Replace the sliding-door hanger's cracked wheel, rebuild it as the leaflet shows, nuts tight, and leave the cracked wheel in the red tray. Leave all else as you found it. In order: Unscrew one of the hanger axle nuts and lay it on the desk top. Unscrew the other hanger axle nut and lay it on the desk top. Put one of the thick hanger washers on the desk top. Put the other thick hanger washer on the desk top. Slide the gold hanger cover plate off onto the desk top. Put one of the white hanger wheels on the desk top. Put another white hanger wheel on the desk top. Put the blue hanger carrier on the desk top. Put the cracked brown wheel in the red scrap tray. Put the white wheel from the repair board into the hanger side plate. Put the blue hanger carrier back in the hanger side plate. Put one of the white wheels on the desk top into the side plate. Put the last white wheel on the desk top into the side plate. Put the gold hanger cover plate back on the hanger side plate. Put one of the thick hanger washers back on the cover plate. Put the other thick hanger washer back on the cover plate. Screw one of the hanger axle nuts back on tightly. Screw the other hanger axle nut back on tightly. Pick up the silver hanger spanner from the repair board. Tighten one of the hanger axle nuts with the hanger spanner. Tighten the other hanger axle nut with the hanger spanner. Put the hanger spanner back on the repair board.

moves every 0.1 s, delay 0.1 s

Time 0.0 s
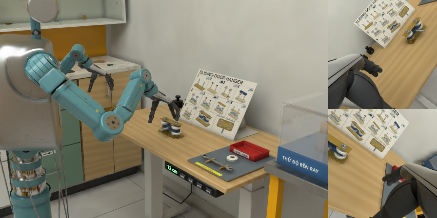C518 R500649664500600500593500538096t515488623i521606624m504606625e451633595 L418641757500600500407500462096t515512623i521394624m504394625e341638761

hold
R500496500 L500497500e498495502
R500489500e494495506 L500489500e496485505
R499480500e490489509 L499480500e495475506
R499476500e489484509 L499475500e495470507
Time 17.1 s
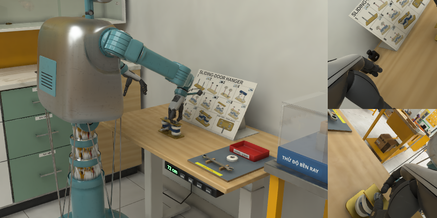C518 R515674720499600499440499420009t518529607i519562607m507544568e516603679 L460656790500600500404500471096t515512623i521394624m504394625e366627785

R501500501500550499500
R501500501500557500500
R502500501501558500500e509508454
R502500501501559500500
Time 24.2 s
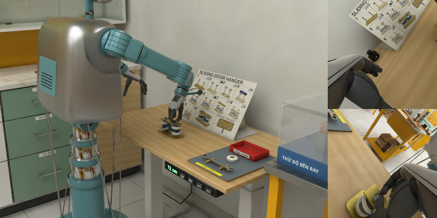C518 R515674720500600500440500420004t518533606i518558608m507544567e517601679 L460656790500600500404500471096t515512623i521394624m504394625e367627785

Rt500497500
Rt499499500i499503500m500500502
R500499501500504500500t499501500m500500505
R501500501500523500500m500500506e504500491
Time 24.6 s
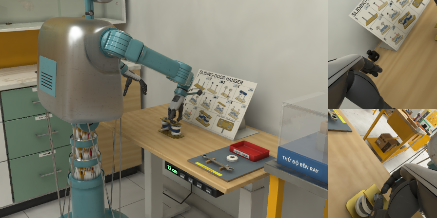C518 R515674720500600500440500420009t518529606i518562608m507544567e517601679 L460656790500600500404500471096t515512623i521394624m504394625e367627785

R501500501500545500500t500501500
R502500501500556500500m499500503
R502500501500559500500
R502500501500559500500e508506449
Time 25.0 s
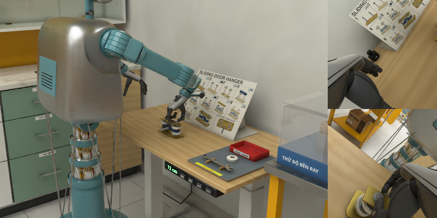C518 R515674721500600500407500463008t518530606i518563608m507544573e520603670 L460656790500600500404500471096t515512623i521394624m504394625e367627786

R502500500501559500500m500500501
R502500500501559500500
R502500499501558500500
R502499500501555500500e496496453
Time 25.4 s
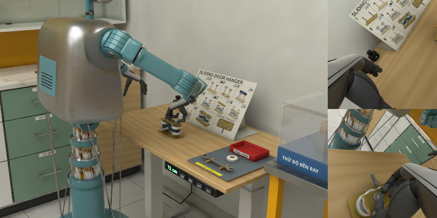C518 R516674721501600499412501547008t518530606i518563608m506543574e522606648 L460656790500600500404500471096t515512623i521394624m504394625e367627786

R501499499501551500500
R500499499501548500500e486509466
R499500499501547500500e475525471
R500500499501548499500
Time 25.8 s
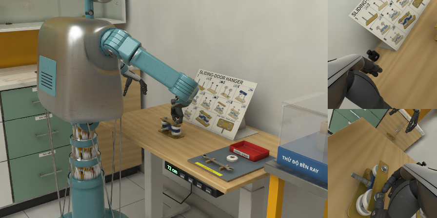C518 R516674721500600498468502595008t518530606i518563608m506543574e519606631 L460656790500600500404500471096t515512623i521394624m504394625e366627785

R501500499501550499500
R501500500501553499500
R501500499500556499500
R500499499500558498500
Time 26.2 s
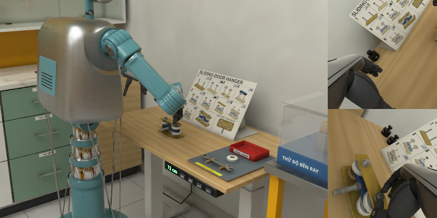C518 R516674720499600499540501592008t518530606i518563608m506543574e506619626 L460656790500600500404500471096t515512623i521394624m504394625e367627785

R500499499500559498500
R499500499499559499500
R498500498499559499500
R498500499499556499500
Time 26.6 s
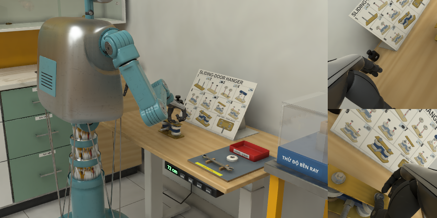C518 R517674720499600501595501530008t518530606i518564608m506543574e489634639 L460656790500600500404500471096t515512623i521394624m504394625e367627785

R498500500499537499500
R498499500498515499500
hold
hold
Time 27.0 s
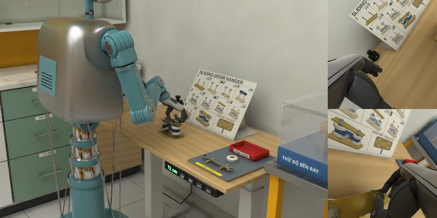C518 R516674719500600500597500476008t518530606i518564608m506543574e478639654 L460656790500600500404500471096t515512623i521394624m504394625e367627785

Rt500502500i500498500
R500500501500500500500t500505500i501495500
hold
Ri501495500
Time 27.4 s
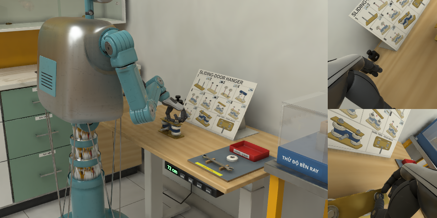C518 R516674719500600500597500476005t518532606i518562608m506543574e478639654 L460656790500600500404500471096t515512623i521394624m504394625e367627785

Rt500497500i500495500
Rt500498499i500499499
Rt500501498i500498498m500500498
Rm500500497
R500500500500497500500i500498499m500500497
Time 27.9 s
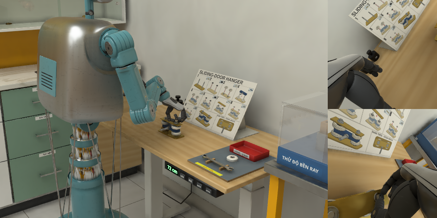C518 R516674719500600500597500476004t517532606i518558607m506543574e478639654 L460656790500600500404500471096t515512623i521394624m504394625e367627785

R501501501500479500500t500502500i500497499m500500497e514496478
R501501501500457500500m500500497
R502501501500444500500m500500497
R501501501500441501500m500500497e539475449
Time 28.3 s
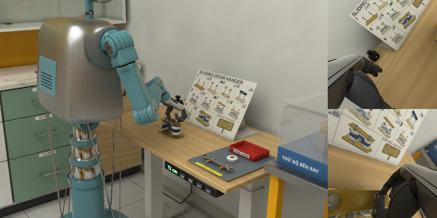C518 R516674720500600500600500507002t517533606i518558607m506543570e484637646 L460656790500600500404500471096t515512623i521394624m504394625e367627785

R501501502500441501500
R500501502500441501500
R500500502501443501500
R500500502501445501500
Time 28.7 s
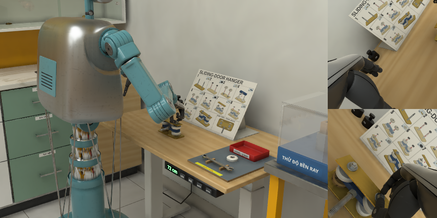C518 R516674720501600498560501580002t517533606i518558607m506543567e500625628 L460656790500600500404500471096t515512623i521394624m504394625e367627785

R500500502501448501500
R500500502501452501500e532467513
R500500502500454501500e530469522
R500500502500454501500
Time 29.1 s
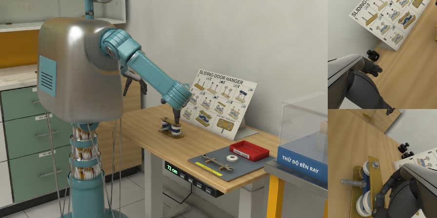C518 R516674721501600499488501599002t517533606i518557607m506543567e515610628 L460656790500600500404500471096t515512623i521394624m504394625e367627786

R500500502500452501500
R499500502500448501500e508498542
R498500502500444501500
R498500502500441501500
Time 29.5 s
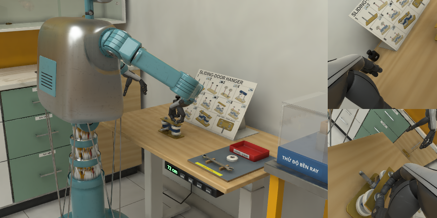C518 R516674721501600499427501568002t518533606i518558607m506543567e522605641 L460656790500600500404500471096t515512623i521394624m504394625e367627785

R497500501500440501500
R497500501499441500500
R498500500499441500500e493491553
R498500500499440500500
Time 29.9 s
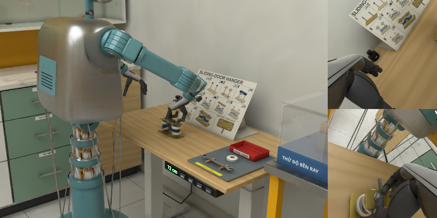C518 R515674721500600500401500489002t518533606i518557607m506543567e521604664 L460656790500600500404500471096t515512623i521394624m504394625e367627785

R498500500499441500500
R499499500499458500500
R499500500499481500500
hold
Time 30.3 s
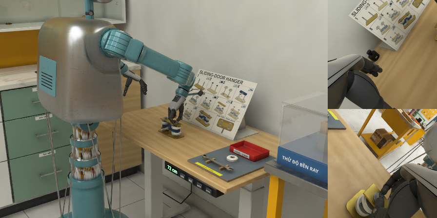C518 R515674721500600500436500423002t518534606i518558608m506543567e517601678 L460656790500600500404500471096t515512623i521394624m504394625e367627786

hold
Rm500501499
Rt500501500i500499500
Rt500499500i500501500m500499500
Rm500499501
Rt500498500i500502500
R500500500t500497501i500502500
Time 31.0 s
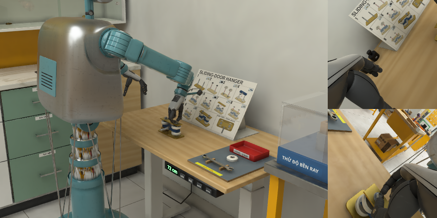C518 R515674721500600499439499420004t518532606i518559608m506543567e517601679 L460656790500600500404500471096t515512623i521394624m504394625e367627785

Rt500496501i500503500
Rt500498500
Rt499500499i499503500m500500503
R500500501500517500500m500500505
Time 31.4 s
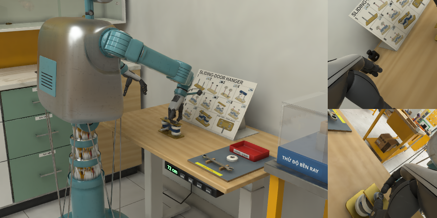C518 R515674721500600499439499420009t518529607i518562608m506543567e517601679 L460656790500600500404500471096t515512623i521394624m504394625e367627785

R501500501500540499500m500500505e507503480
R502501500500554499500t500501500m500500502
R502500501501558500500m500500502
R501500501501559500500m500500502e509506450
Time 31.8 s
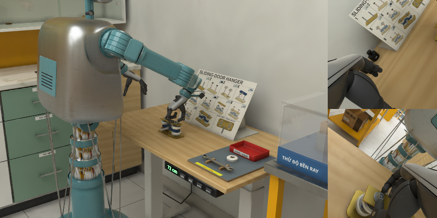C518 R515674721501600499405501467008t518530606i518564608m506543572e519602672 L460656790500600500404500471096t515512623i521394624m504394625e367627786

R502500501501559500500
R502500500501559500500m500501501
R502500499501559500500
R501499499501555500500e497497451
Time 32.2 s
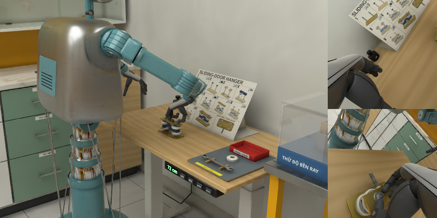C518 R516674721501600499414502551008t518530606i518564608m506543574e522605650 L460656790500600500404500471096t515512623i521394624m504394625e366627785

R501499499501550500500
R500500500501547500500e491503466
R499500500502546500500e480520470
R499499499502545500500e473527476
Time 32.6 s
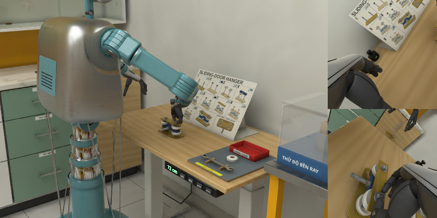C518 R516674721500600498470502596008t518531606i518564608m506544574e520605633 L460656790500600500404500471096t515512623i521394624m504394625e366627785

R500500498501547500500
R500500499500551499500
R500500500500554499500
R501500500500557498500
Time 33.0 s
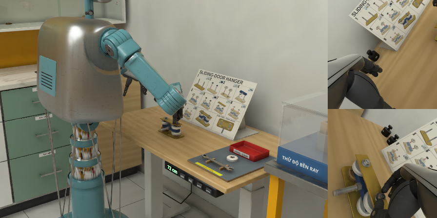C518 R516674720499600499540501592008t518530606i518564608m506544574e508617626 L460656790500600500404500471096t515512623i521394624m504394625e366627785

R500500499500559498500
R499499498500559499500
R498500498499559499500e462528549
R498500499499559499500
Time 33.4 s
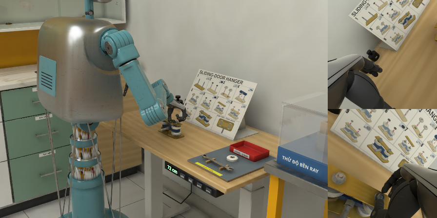C518 R516674720499600501595501530008t518530606i518564608m506544574e491633636 L460656790500600500404500471096t515512623i521394624m504394625e367627785

R498500500499548499500
R497499500498525499500
hold
R499500500499501500500
